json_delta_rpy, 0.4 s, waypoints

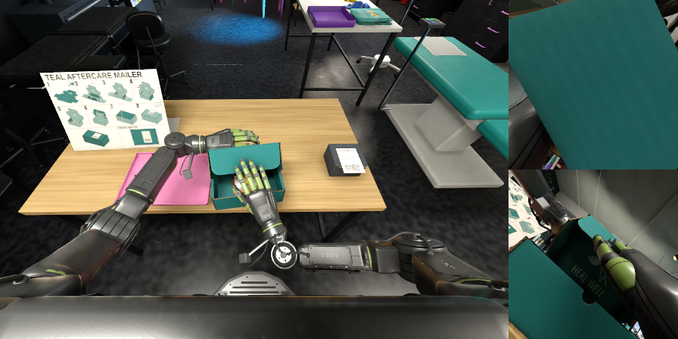R 405 15 887, 83 24 -49, 41 32 85, 30, tips 55 104 74, 26 142 98, 4 155 100, -18 146 96, -40 123 86. L 540 36 915, 27 -68 -68, 12 72 -68, 96, tips 16 17 120, 21 -110 121, 4 -111 123, -13 -112 119, -28 -107 100. Base. Head 0 54. Camera 95 0 1431, 58 0 -81, 0 -100 0

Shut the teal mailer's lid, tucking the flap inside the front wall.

{"right": {"position": {"x": -4.5, "y": -0.2, "z": -5.6}, "rotation": {"roll": -0.2, "pitch": 1.5, "yaw": 0.0}, "grip": 0.30, "thumb": {"thumb_x": 0.0, "thumb_y": -0.1, "thumb_z": 0.1}, "index": {"index_x": 1.0, "index_y": 0.0, "index_z": 0.0}, "middle": {"middle_x": 1.2, "middle_y": -3.5, "middle_z": 3.4}, "ring": {"ring_x": 0.4, "ring_y": 0.3, "ring_z": 1.2}, "little": {"little_x": -0.1, "little_y": 1.4, "little_z": -2.4}}, "left": {"position": {"x": -7.7, "y": 4.8, "z": 11.9}, "rotation": {"roll": 7.6, "pitch": -2.6, "yaw": 3.1}, "thumb": {"thumb_x": -0.1, "thumb_y": 0.0, "thumb_z": 0.7}, "index": {"index_x": 0.0, "index_y": -0.2, "index_z": -0.1}, "middle": {"middle_x": 0.0, "middle_y": -0.2, "middle_z": 0.0}, "ring": {"ring_x": 0.0, "ring_y": -0.2, "ring_z": -0.1}, "little": {"little_x": -0.4, "little_y": -2.1, "little_z": -1.5}}, "head": {"pan": 0.1, "tilt": 0.0}}
